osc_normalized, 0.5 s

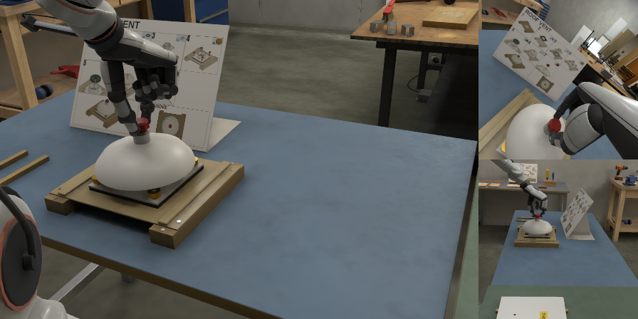R 573 224 164, 0 -1 -100, 100 4 0, 15, tips 17 41 177, 25 90 178, 10 64 99, -14 58 88, -31 58 80. Base. Camera -95 -347 526, 78 42 -47, 46 -89 -4

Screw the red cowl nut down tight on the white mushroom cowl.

[0.000, 0.000, 0.000, 0.000, 0.000, 0.000, 0.68, -0.057, -0.116, 0.018, 0.028, 0.110, 0.021, 0.000, 0.000, 0.000, 0.000, 0.000, 0.000, 0.000, 0.000, 0.000, 0.000, 0.000, 0.000]
